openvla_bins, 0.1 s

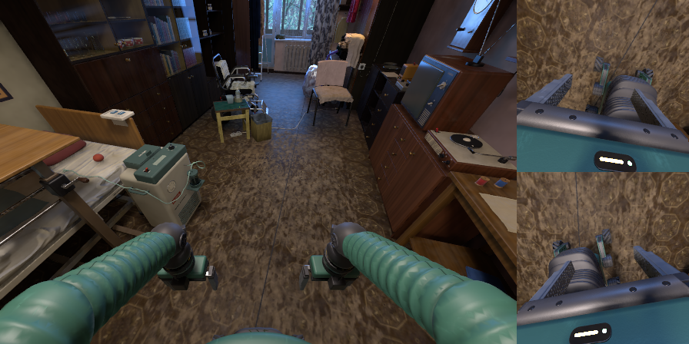R 191 337 559, 0 75 66, 100 0 0, 110. L -190 338 559, 0 75 66, 100 0 0, 110. Base. Head 0 41. Camera 1360, 0 -75 -66

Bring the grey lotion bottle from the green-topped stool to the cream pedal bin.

128 128 128 128 128 128 255 128 128 128 128 128 128 255 153 126 128 128 128
